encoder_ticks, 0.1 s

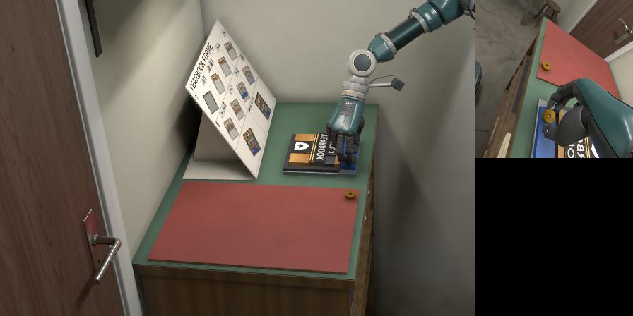R joints 36 92 -64 109 119 -42 -67, 380 -338 46, 0 -2 -100, 45 89 -1, 29, tips 15 25 124, 24 69 125, 6 69 125, -9 40 66, -21 39 59. Torso joints 737. Base. Camera 475 1349 1096, 9 -85 -52, -99 -6 -9
2463,3100,1321,3293,3405,1573,1280,29,15,25,124,24,69,125,6,69,125,-9,40,66,-21,39,59,737,0,0,2048

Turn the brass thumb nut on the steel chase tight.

2498,3010,1359,3194,3419,1321,1042,28,15,24,124,24,68,125,6,69,125,-10,40,65,-22,39,59,737,0,0,2048
